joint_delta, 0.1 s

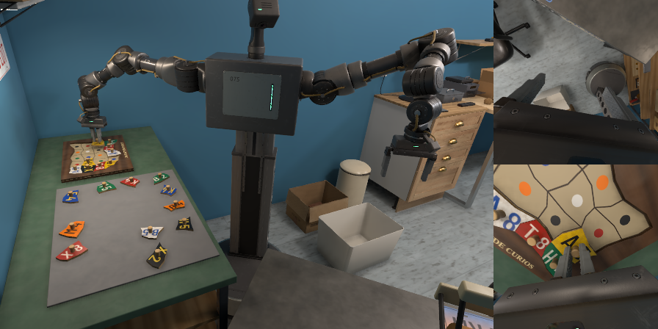R joints 80 120 -126 63 -50 23 -149, -76 -813 46, 0 0 -100, 15 -99 0, 15. L joints -12 118 6 120 -69 19 129, 360 522 257, 0 0 -100, 0 -100 0, 110. Torso joints 792. Base. Camera 1286 155 718, -88 -12 -46, -16 99 4

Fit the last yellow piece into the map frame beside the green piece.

R507496487493506503496495 B500500500
